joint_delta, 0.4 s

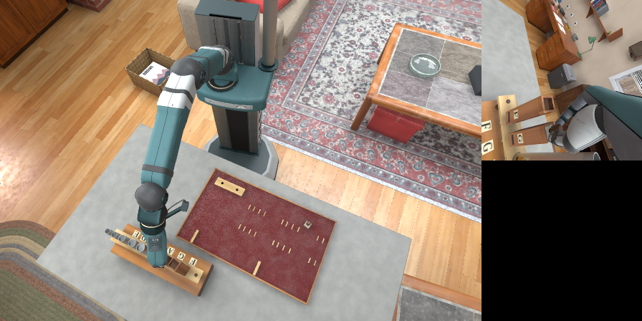R joints -2 46 58 36 -23, 803 24 271, 9 -24 -97, 94 35 0, 3, tips 15 34 124, 16 59 125, 6 45 63. Torso joints 700. Base. Camera 861 331 1154, -42 -15 -89, -24 97 -5

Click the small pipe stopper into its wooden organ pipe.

R501499492509499497t502515494i502484494m500500501 B500500500
